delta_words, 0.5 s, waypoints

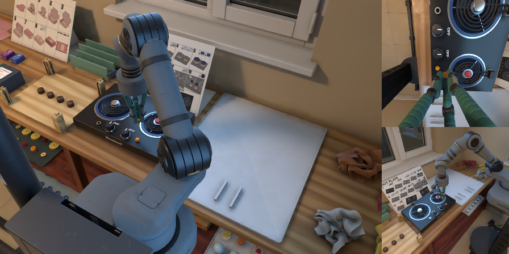R -184 831 886, 0 100 -1, -26 1 97, 14. Base. Camera 982, 0 70 71, 100 -1 0

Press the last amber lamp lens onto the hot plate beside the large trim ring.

R left 136 down 17 away 47 tipleft 1 close 7 B500500500
